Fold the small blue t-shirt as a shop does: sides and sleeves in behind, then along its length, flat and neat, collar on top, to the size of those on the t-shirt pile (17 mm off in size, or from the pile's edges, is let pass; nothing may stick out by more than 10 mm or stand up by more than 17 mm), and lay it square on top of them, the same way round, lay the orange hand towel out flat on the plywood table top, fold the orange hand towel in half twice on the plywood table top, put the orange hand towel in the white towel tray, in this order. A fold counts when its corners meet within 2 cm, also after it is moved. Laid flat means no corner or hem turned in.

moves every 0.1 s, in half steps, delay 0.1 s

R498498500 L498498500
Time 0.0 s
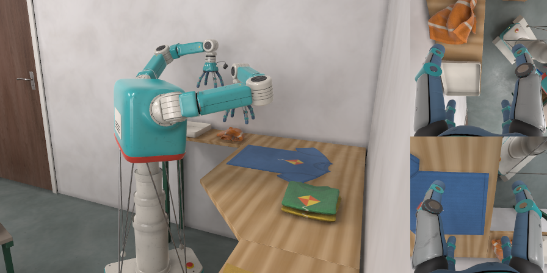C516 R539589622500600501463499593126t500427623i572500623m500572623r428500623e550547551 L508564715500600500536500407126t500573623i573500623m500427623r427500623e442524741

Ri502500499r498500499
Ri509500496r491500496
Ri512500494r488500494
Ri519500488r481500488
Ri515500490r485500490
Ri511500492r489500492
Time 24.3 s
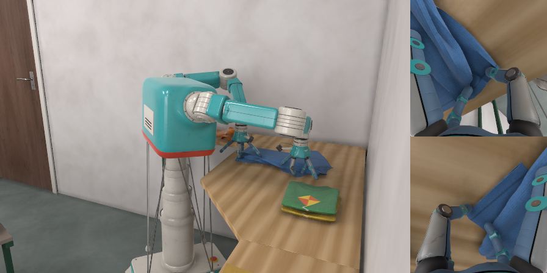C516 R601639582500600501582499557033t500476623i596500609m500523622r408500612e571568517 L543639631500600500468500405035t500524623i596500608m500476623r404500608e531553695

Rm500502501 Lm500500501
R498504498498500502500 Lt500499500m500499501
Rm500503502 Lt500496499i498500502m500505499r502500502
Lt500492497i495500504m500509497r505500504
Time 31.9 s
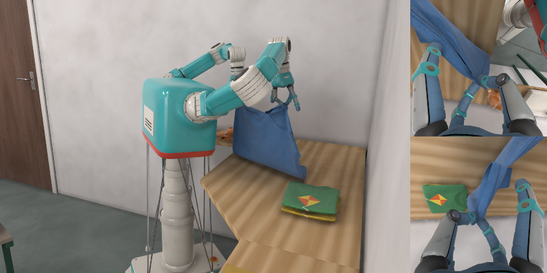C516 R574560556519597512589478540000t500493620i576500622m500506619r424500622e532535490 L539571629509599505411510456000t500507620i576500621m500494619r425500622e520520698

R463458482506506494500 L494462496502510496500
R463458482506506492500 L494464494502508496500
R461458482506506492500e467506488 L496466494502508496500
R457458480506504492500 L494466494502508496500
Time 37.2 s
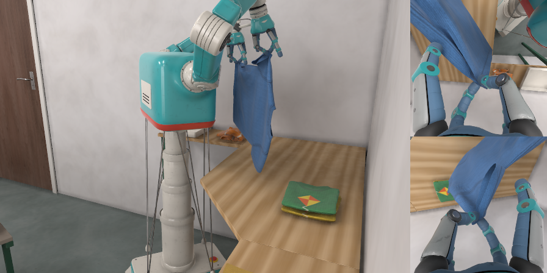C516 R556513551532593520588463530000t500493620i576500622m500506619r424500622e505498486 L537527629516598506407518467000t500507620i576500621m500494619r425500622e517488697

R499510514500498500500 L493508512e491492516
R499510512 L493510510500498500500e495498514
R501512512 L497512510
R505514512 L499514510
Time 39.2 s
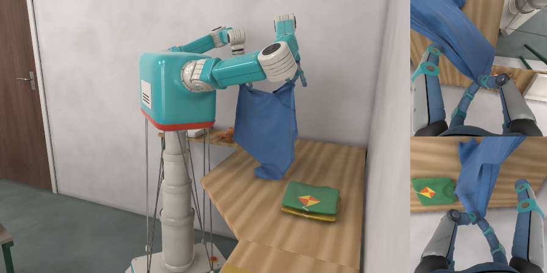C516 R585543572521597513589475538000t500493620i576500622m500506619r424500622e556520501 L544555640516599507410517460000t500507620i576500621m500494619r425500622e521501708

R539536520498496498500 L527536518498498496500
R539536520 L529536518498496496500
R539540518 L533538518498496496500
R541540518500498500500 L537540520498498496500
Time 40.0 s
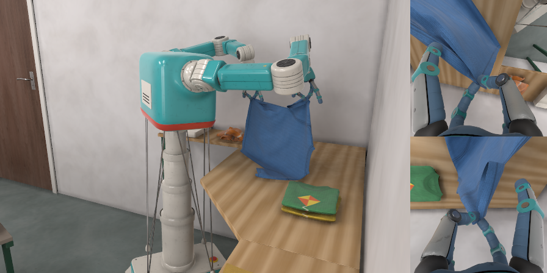C516 R604561581522597512587475543000t500493620i576500622m500506619r424500622e566532511 L560573648521598506412522457000t500507620i576500621m500494619r425500622e523513713

R539540518 L539538522500496494500
R537540518498498498500 L537538520500498494500
R537538516 L535538518498498496500
R537536518498498498500 L535538518498498496500
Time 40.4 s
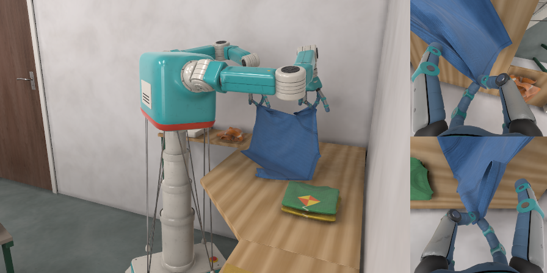C516 R611569584523597512586475544000t500493620i576500622m500506619r424500622e569536515 L567581652525597505414524455000t500507620i576500621m500494619r425500622e523518714

R539538518 L535538518500498494500
R539538518500498496500 L537540518500498494500
R539538518500498496500 L537538518500498494500
R537536518500498496500 L537538520
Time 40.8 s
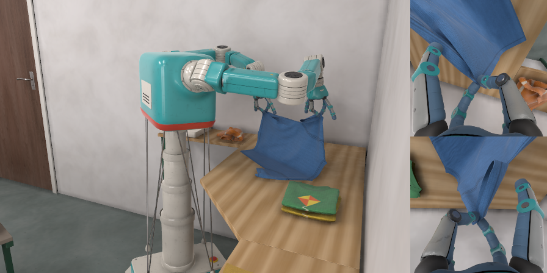C516 R621579589524596511585473546000t500493620i576500622m500506619r424500622e572542523 L577591657528596505416527453000t500507620i576500621m500494619r425500622e524525715

R537536518500498496500 L537538520500500494500
R537538518500500496500 L537540518500500494500
R537538518500500494500 L537538518500498494500
R537536518500498494500 L535536518500498494500
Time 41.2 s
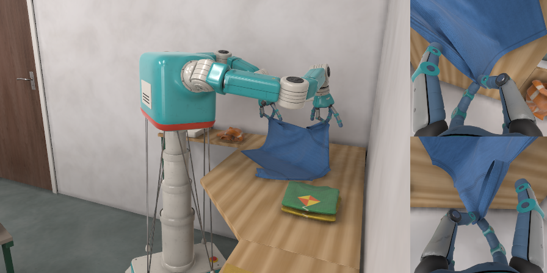C516 R629586593526596511584472546000t500493620i576500622m500506619r424500622e574546528 L584599661531595505417530453000t500507620i576500621m500494619r425500622e525530714

R535536516500498494500 L533536516500498494500
R531534516500498494500 L531534516500500494500
R529532514500500494500 L531532516500500494500t500480485
R529530514 L527530514500500494500
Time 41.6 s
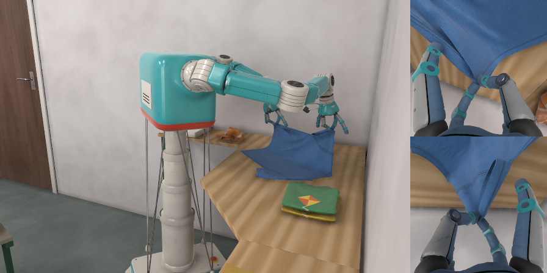C516 R637595597529595512582469547000t500493620i576500622m500506619r424500622e575550534 L592607664535594506419533452000t500507620i576500621m500494619r425500622e525536712

R527530514502500496500 L523528511
R523530511502498494500 L521528511500500496500
R522528509502500494500 L521528511500500494500
R522526509502500494500 L519526511500500494500
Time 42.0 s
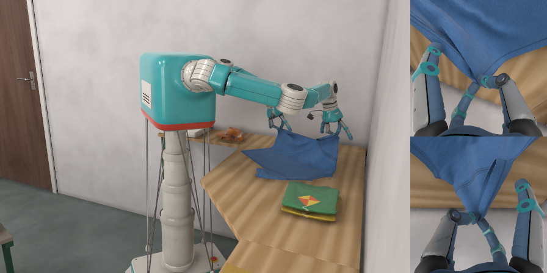C516 R644603600533594513581465547000t500493620i576500622m500506619r424500622e576554541 L599615668538592506420536452000t500507620i576500621m500494619r425500622e526543708

R521526511502500492500 L518524509502500494500
R520526509502500492500 L518522509502500494500
R518524509502500492500 L518522507500500494500
R518524509502500492500 L516522509
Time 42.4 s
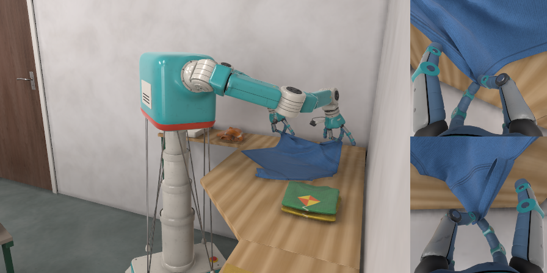C516 R649609602537592515579460546000t500493620i576500622m500506619r424500622e576557545 L604621670542591507421540452000t500507620i576500621m500494619r425500622e526547705

R516522509502500492500 L514520509502500496500
R510516505502500494500 L510516505502500496500
R506510502502500496500 L506508502500500496500
R502504500
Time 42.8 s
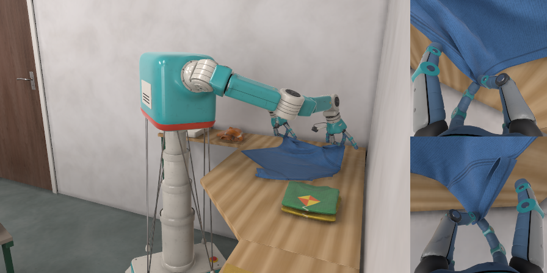C516 R652614604541589517577456545000t500493620i576500622m500506619r424500622e575559548 L607625671544589507423542453000t500507620i576500621m500494619r425500622e526550703

L498498500
hold
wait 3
L500496500
hold
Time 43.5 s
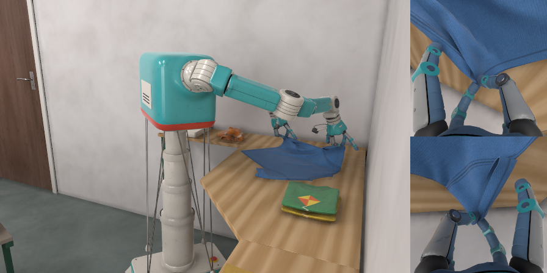C516 R653615604542589517577455545000t500493620i576500622m500506619r424500622e575560548 L607626671545589507423542453000t500507620i576500621m500494619r425500622e526551703

hold
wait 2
L498494500
R500496500e504496498 Le502498502
Re504500496 Le502500504
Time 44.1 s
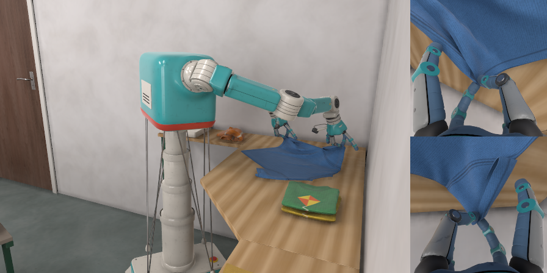C516 R653615604542589517577455545000t500493620i576500622m500506619r424500622e575560548 L607625671545589507423543453000t500507620i576500621m500494619r425500622e526550703

R498494500e504508494 Le502506506
Re504514494 Le503508510
Re504516494 L498494500e503510510
Re506518494 Le503512512
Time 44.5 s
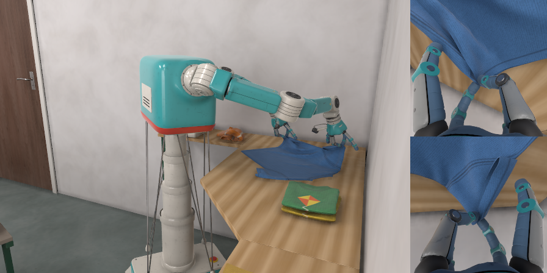C516 R653615604542589517577455545000t500493620i576500622m500506619r424500622e576561547 L607625671545589507423542453000t500507620i576500621m500494619r425500622e526551704

Re506520492 Le503512512
Re506522492 Le503514512
R500494500e506520494 L500494498e503514510
Re506520494 Le503514510
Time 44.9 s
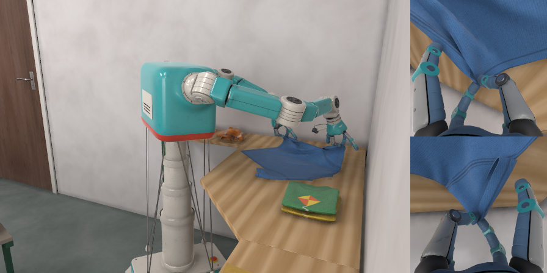C516 R653614604542589517577455545000t500493620i576500622m500506619r424500622e578566545 L607625671545589507423543453000t500507620i576500621m500494619r425500622e527555708

Re506522494 Le503516510
Re506524494 Le503516510
Re506524496 Le503516510
Re506522496 L498498500e501518510
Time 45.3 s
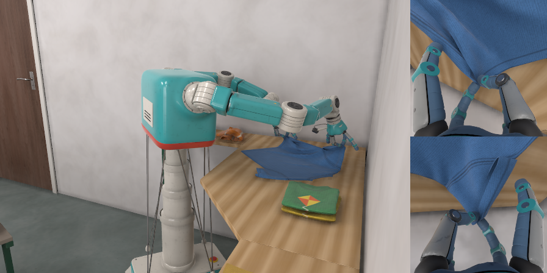C516 R653615604542589517577455545000t500493620i576500622m500506619r424500622e579570544 L607625671545589507423543453000t500507620i576500621m500494619r425500622e527557710

R498496500e506520496 Le502518508
R498498500e506518498 Le502514506
Re504514500 Le502510504
R500498500e502508500 L498498498e502508502
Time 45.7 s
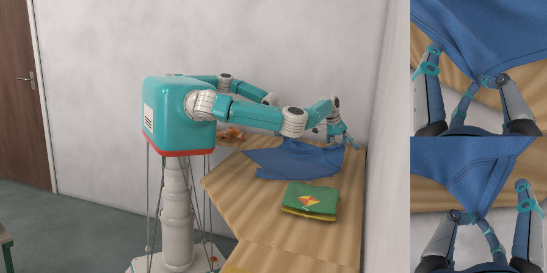C516 R653615604542589517577455545000t500493620i576500622m500506619r424500622e580575543 L607625671545589507423542453000t500507620i576500621m500494619r425500622e528561712

Re502504500
hold
hold
hold
hold
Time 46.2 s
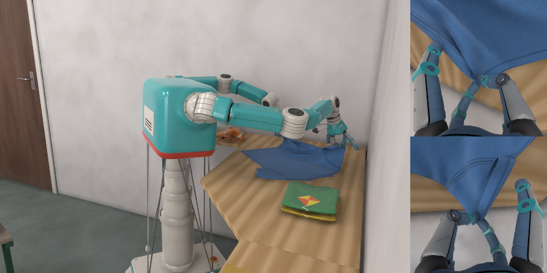C516 R653614604542589517577455545000t500493620i576500622m500506619r424500622e580575543 L607625671545589507423543453000t500507620i576500621m500494619r425500622e528561712

hold
hold
R490498497498500504500 L500500502502500502500
R482496497497502510500 L500502502504502502500
R476494497495502516500 L502506502506504504500
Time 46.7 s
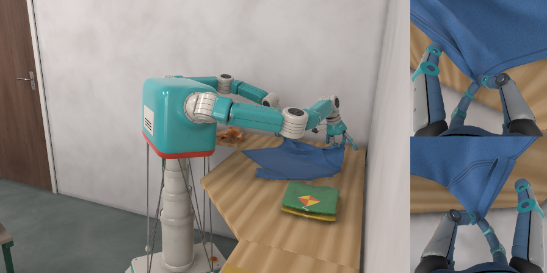C516 R652615604540590516578457546000t500493620i576500622m500506619r424500622e580575543 L607626671544590508422542453000t500507620i576500621m500494619r425500622e528562712

R470496494493502522500 L504508502508504506500
R466498494491502524500 L504510502508504508500
R466496494493504522500 L502508502508504508500
R466496496493504520500 L502508502508504506500
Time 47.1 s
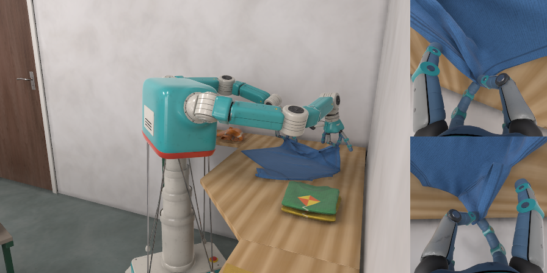C516 R645615603526596510584473546000t500493620i576500622m500506619r424500622e581573545 L608628672539591511419540458000t500507620i576500621m500494619r425500622e529563708

R466496494493502518500 L502508502506502504500
R466496494495502516500 L502506502504502504500
R466496494495502514500 L500506502504504504500
R464498494495502512500 L500504502504504504500
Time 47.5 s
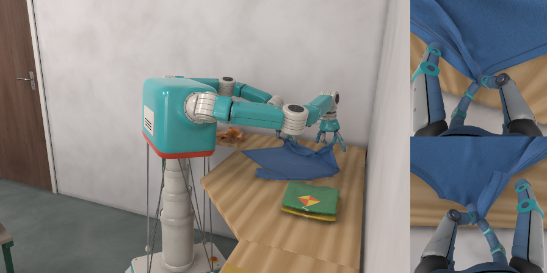C516 R637615601512599505588487545000t500493620i576500622m500506619r424500622e581573546 L609630673536592514416539462000t500507620i576500621m500494619r425500622e530565704

R464498492495504510500 L500506500
R464498492498504508500 L498504500500502502500
R464502494500502506500 L498504502500502502500
R466506494500502506500 L498502502500502502500
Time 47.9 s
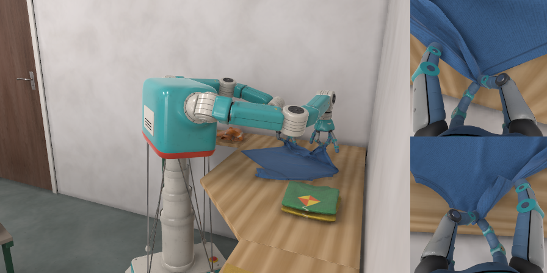C516 R630615600507600502590493544000t500493620i576500622m500505619r424500622e581573544 L609632673534593515415537463000t500507620i576500621m500494619r425500622e530566703

R466510494498502506500 L498502500500502502500
R464516494498502506500 L498502500
R464518494498502504500 L498502502500502502500
R464522492498502504500 L498502500
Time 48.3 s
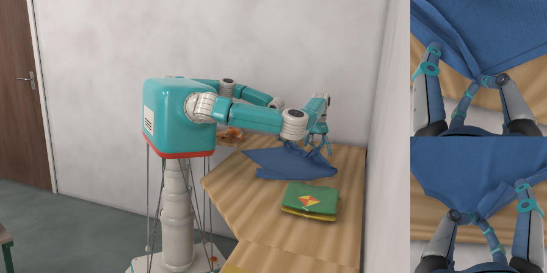C516 R623618599503600501591497542000t500493620i576500622m500505619r424500622e580576540 L609633673533593514414536464000t500507620i576500621m500494619r425500622e530566703

R464526492500502504500 L498502500
R464528492500502504500 L498502502498502500500
R464530494500502502500 L500500502498502502500
R464532494500502502500e489512477 L498500500
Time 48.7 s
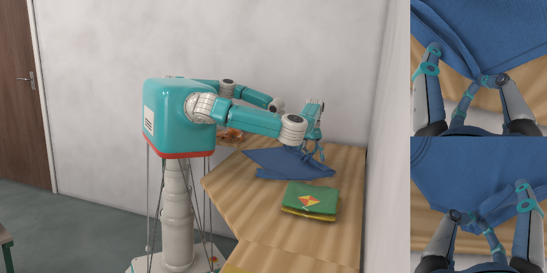C516 R615625597500600500591499541000t500493620i576500622m500505619r424500622e577581535 L609634674532594513413535465000t500507620i576500621m500494619r425500622e530567703

R464532492500502502500 L498500500
R470526494500502500500 L498500500
R478518497
R488508497
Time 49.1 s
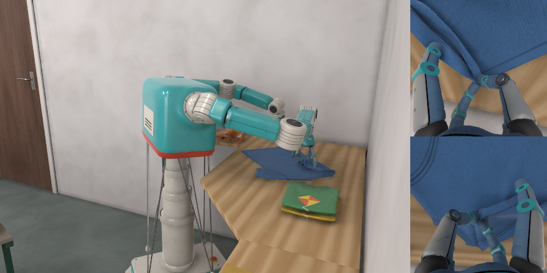C516 R609631596500600500592500540000t500493620i576500622m500505619r424500622e576583532 L609635674532594513413534465000t500507620i576500621m500494619r425500622e530568702

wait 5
R500496500
hold
hold
hold
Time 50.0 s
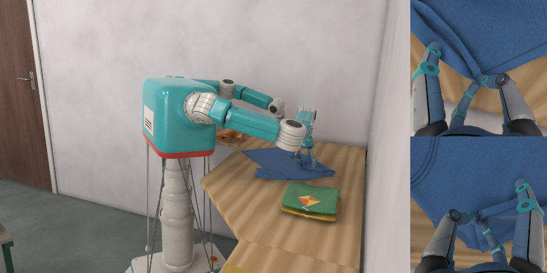C516 R608632596500600500592500540000t500493620i576500622m500505619r424500622e575583531 L609635674532594513413534465000t500507620i576500621m500494619r425500622e530568702

R496500500 L496498500
R494504498 L494502498500500502500
R492508498 L492504498
R492510496 L490506495500500502500
R490512497 L488506495498500502500
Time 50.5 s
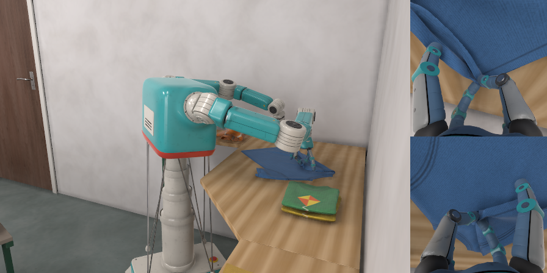C516 R607634595500600500592500540000t500493620i576500622m500505619r424500622e575584530 L607636673531594512412533465000t500507620i576500621m500494619r425500622e530568703

R490512497 L490506495498500504500
R492508498 L492504498
R494504498 L492502498
hold
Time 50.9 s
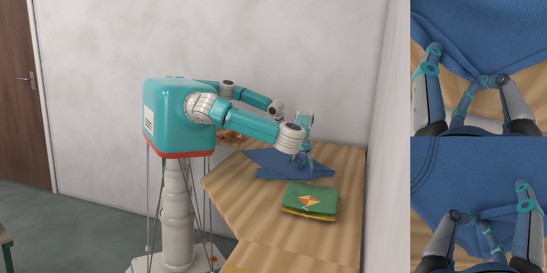C516 R606637595500600500592500540000t500493620i576500622m500505619r424500622e574586530 L606638673529595511412531465000t500507620i576500621m500494619r425500622e530569703

hold
R498498500
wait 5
Rt500519486m500474478 Lt500481485m500526478
Rt500511492i506500497m500483488r494500497 Lt500489492i506500497m500517488r494500497
Rt500497499i512500493m500502499r486500492 Lt500503499i512500494m500499499r486500492
Rt500487503i516500490m500515504r481500488 Lt500513503i515500491m500486504r486500492
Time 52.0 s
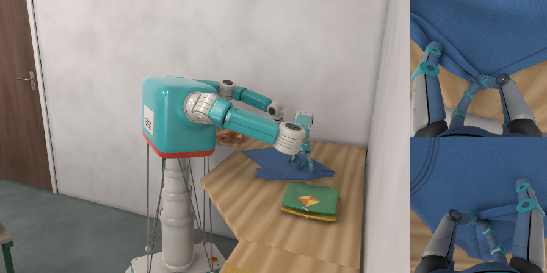C516 R606637595500600500592500540000t500492620i578500621m500505619r422500620e574586530 L606638673529595511412531465000t500507620i578500620m500494619r422500621e530569703

Rt500486504i513500491m500518505 Lt500514503m500483505r489500493
Rt500488503i510500493r491500493 Lt500512503i510500492m500484505r490500492
Rt500496501i506500495m500507502 Lt500505501i507500494m500493502r492500494
Lt500501500
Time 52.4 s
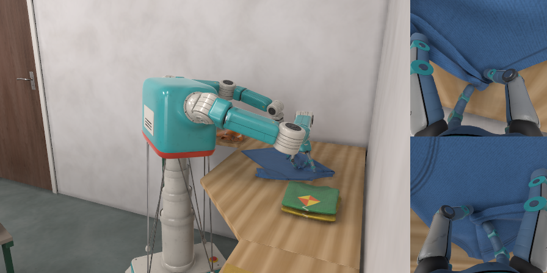C516 R606637595500600500592500540029t500478623i594500610m500521623r405500610e574586530 L606638673529595512412531465029t500521623i593500611m500479623r408500612e530569703

Ri501500499
Ri503500497 Lm500501500
Ri503500497
Ri503500497
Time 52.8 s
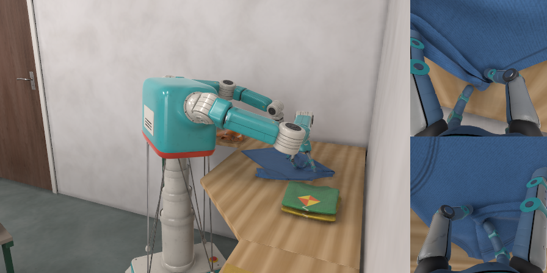C516 R606637595500600500592500540030t500478623i594500610m500522623r404500609e574586530 L606638673529595512412531465029t500521623i596500608m500479623r403500608e530569703

Ri503500497
hold
Lm500499500
R498490498 L498490500500500502500
R498482498t500499500m500501500 L498482500t500502500m500498500
R498472500 L498472500498500502500
R496468500t500498500m500502500 L496468500498500504500t500502500m500498500
R496466500t500498500m500502500 L494466502498500506500
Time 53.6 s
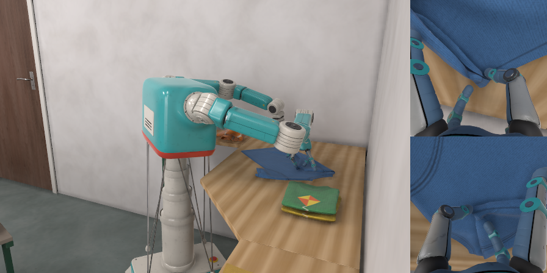C516 R605633595500600500592500540031t500478623i594500610m500522623r404500609e575584529 L605634673527596511411529465032t500523623i596500608m500477623r403500608e530566704

R494466498 L492466502498500506500t500501500
R490466495 L490464499498500506500
R482466493 L486464501498500506500
R473468488 L480466501498500508500
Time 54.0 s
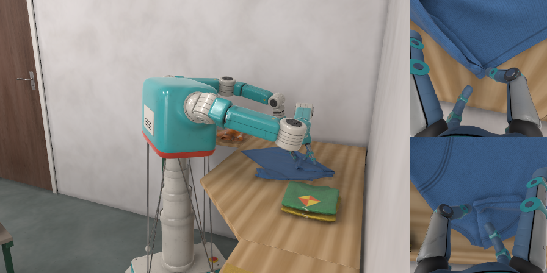C516 R604627595500600500592500540035t500476623i594500610m500524623r404500609e575581528 L604628673523597509410525464034t500524623i596500608m500476623r403500608e530563705

R463466484 L476466501498500508500
R455468479 L472464498495500510500
R451470477 L470466498495500510500
R457474480 L474472499498500508500
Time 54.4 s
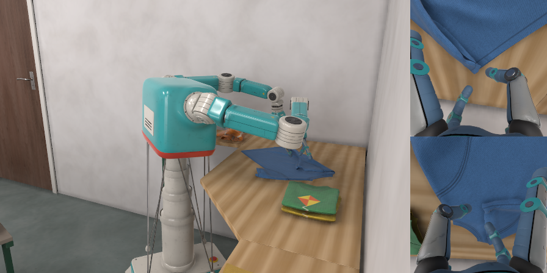C516 R597621591500600500592500540035t500476623i594500610m500524623r404500609e573578523 L599621673517598507409519464035t500524623i596500608m500476624r403500608e529559708

R469482486 L480480501498500506500
R484490493 L488488499
R494496498
hold
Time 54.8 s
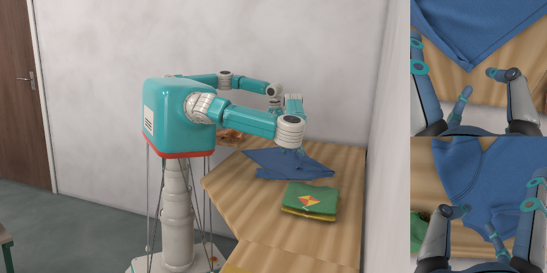C516 R590617588500600500592500540035t500476623i594500610m500524623r404500609e571577519 L595617673513599505408514464035t500524623i596500608m500476624r403500608e528557711

hold
R488496497500504500500 L484498495500502502500
R478498495500508500500 L469498490498502504500m500502499
R467500490500514500500 L451498485498502508500t500499500m500501500
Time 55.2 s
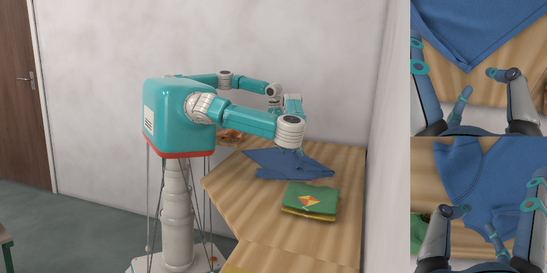C516 R588617587500600500593500537035t500476623i594500610m500524623r404500609e571577518 L592617672511599504407512464034t500524623i596500608m500476623r403500608e527556713

R459500488500516500500 L441500481497502510500t500499500m500501500
R457502488500518500500 L437502478495502510500t500496499i500500501m500506498r501500501
R459504490500518500500 L437504478495502510500t500498500m500501500r501500500
R461504490500518500500 L441506481497502510500t500497499i499500501m500505498
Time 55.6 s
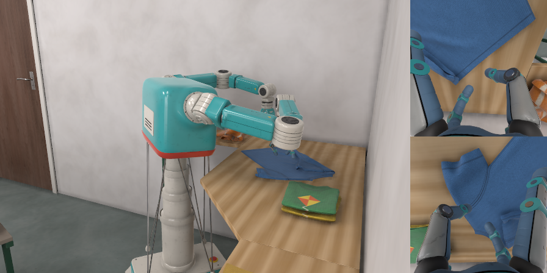C516 R580618585500600500597500525035t500476623i594500610m500524623r404500609e568577514 L579618668504600502406505466028t500521623i596500608m500480622r404500609e525556718

R461504490500518500500 L445506481498502508500t500499501i499500500m500499501
R463506490500516500500 L449506481t500498499i499500501m500504499
R465508490500516500500 L451506481498502502500t500501501i501500499m500498501r497500497
R467508490500516500500 L455508481t500501500
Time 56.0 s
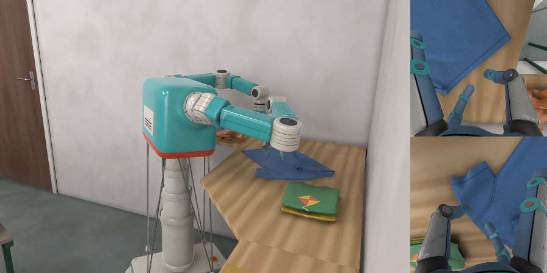C516 R572620583500600500599500512035t500476623i594500610m500524623r404500609e566577511 L567620664501600500406501467025t500520622i596500609m500481622r408500612e524556721

R466510492500516500500 L457512482m500498501r497500497
R468512492500516500500 L459516484
R468514492500516500500 L459518486
R470514492500516500500 L463520486500502500500
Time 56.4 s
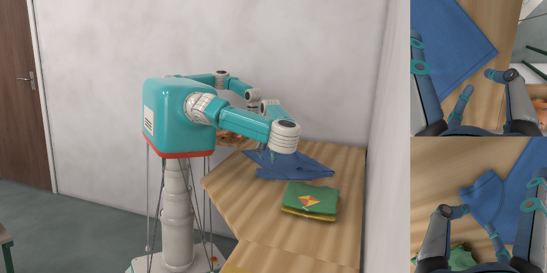C516 R566623581500600500600500501035t500476623i594500610m500524623r404500609e565578510 L560623661501600500406501467028t500521623i596500608m500479623r408500612e523557723

R470516492500516500500 L465522486
R472520492500514500500 L467526486
R474520495500512500500 L469526486
R480516499500510500500e484566507 L476522491
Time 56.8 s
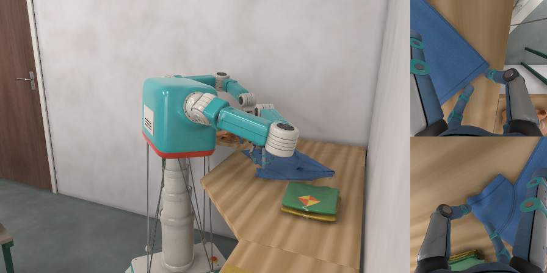C516 R559628580500600500599500489035t500476623i594500610m500524623r404500609e562581508 L551630657500600500405500468029t500521623i596500608m500479623r408500612e523561723

R486510497500508500500e469608512 L484514495
R492506496500506500500e473580513 L492508496
R496500496e490528505 L496500498500502500500
hold
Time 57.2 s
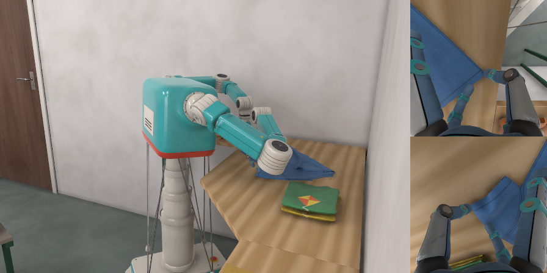C516 R558629579500600500599500485035t500476623i594500610m500524623r404500609e558596510 L549632657500600500405500468029t500521623i596500608m500479623r408500612e523562723

hold
R498502500 L498500498
R498510500e500492496 L498506500
R498518500e498490494 L496514500
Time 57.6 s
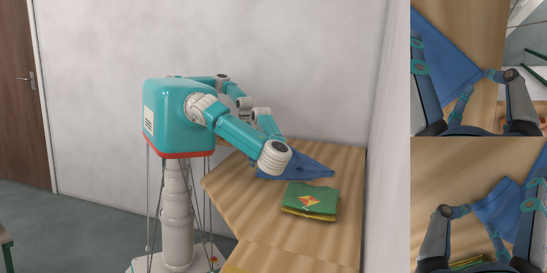C516 R557631579500600500599500485035t500476623i594500610m500524623r404500609e558596509 L549633657500600500405500469029t500521623i596500608m500479623r408500612e523563723

R500520500e498490492 L494518498
R498522500e496496494 L494518498
R498522498e496494494 L494518498
R498524498e496494494 L494518498
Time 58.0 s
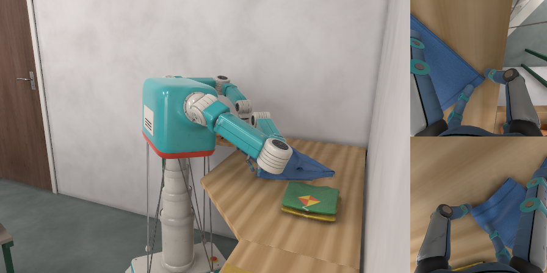C516 R557635579500600500599500485035t500476623i594500610m500524623r404500609e558595508 L548637656500600500405500469029t500521623i596500608m500479623r408500612e523565722

R500522500e498496496 L494518500
R498518500 L496514500
R500512500 L496510500
hold
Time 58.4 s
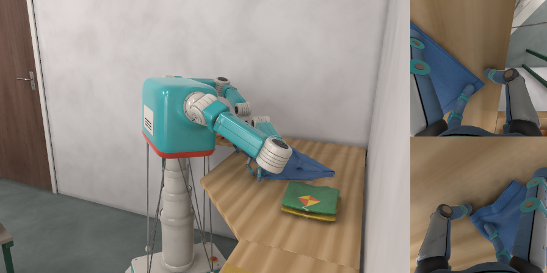C516 R558639579500600500599500485034t500476623i594500610m500523622r404500609e557594507 L548640656501600500405501468028t500521623i596500608m500480622r408500612e523567722

hold
Rm500502501
Lt500500501
Rt500503500i502500498m500499501 Lt500498501m500498501r495500496
Rt500505498m500495499r501500501 L498508500t500495498i499500501m500506498r496500497
R500506498t500512495i499500501m500485494r504500504 L502508502t500489495i497500503m500517493r499500499
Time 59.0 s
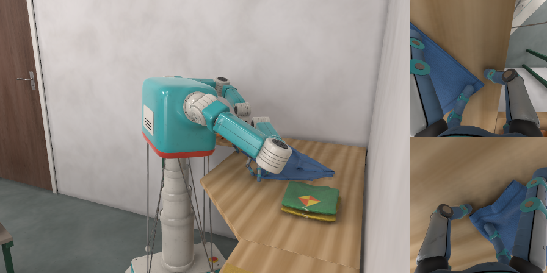C516 R558640579501600500599500485033t500477623i594500611m500523622r404500609e557594507 L548640656501600500405501469028t500520623i596500608m500479622r407500612e523567722

R502506498t500519491i497500502m500475487r505500504 L504508502t500482490i495500504m500527485r503500502
Rt500523486i496500503m500469479r505500504 L502504502t500483490i495500504m500525485r505500504
R500498500t500517489i495500504m500476484r505500504 L502498502t500485491i495500504m500520486r505500504
R502496500t500513492i495500504m500482488r505500504 L504496502t500487492i495500504m500516489r505500504
